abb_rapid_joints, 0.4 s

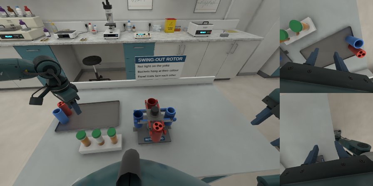R joints 103 104 -81 138 -76 106 -55, 240 -384 233, 0 0 -100, -100 -1 0, 53. L joints 116 54 -124 108 -79 74 11, 439 268 149, 0 0 -100, 60 80 0, 50. Torso joints 447. Base. Camera 113 -6 522, 74 -5 -67, -7 -100 0
T_ROB_R: MoveAbsJ [102.5,104.0,-81.2,137.5,-76.1,106.2,-55.0], vmax, fine, tool0;
T_ROB_R: g_MoveTo 53.3;
T_ROB_L: MoveAbsJ [115.8,54.0,-123.9,108.0,-79.2,73.7,11.0], vmax, fine, tool0;
T_ROB_L: g_MoveTo 50.0;
Set_torso [447.0];
Set_base [0.0,0.0,0.0];

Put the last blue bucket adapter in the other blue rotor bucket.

T_ROB_L: MoveAbsJ [110.3,61.6,-122.0,93.5,-81.2,76.0,-4.1], vmax, fine, tool0;
